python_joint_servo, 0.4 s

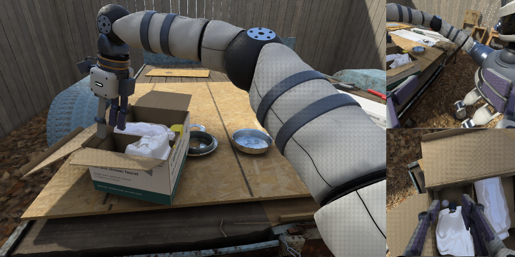R joints -39 144 -111 59 112 83 -2, 583 -276 256, 23 12 -97, 38 -93 -3, 45. L joints 142 50 85 97 -8 -73 122, 333 49 411, -38 -85 -37, -93 35 14, 120. Torso joints 371. Camera 129 -69 487, 58 -67 -46, -75 -66 0
right.servo_j([-0.686, 2.506, -1.931, 1.036, 1.962, 1.445, -0.026])
right.gripper.move(0.045)
left.servo_j([2.473, 0.865, 1.477, 1.700, -0.138, -1.267, 2.122])
left.gripper.move(0.120)
torso.move(0.371)

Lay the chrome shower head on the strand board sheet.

right.servo_j([-0.757, 2.523, -1.939, 1.022, 1.939, 1.427, -0.080])
right.gripper.move(0.041)
left.servo_j([2.413, 0.789, 1.558, 1.781, -0.011, -0.877, 2.004])
left.gripper.move(0.110)
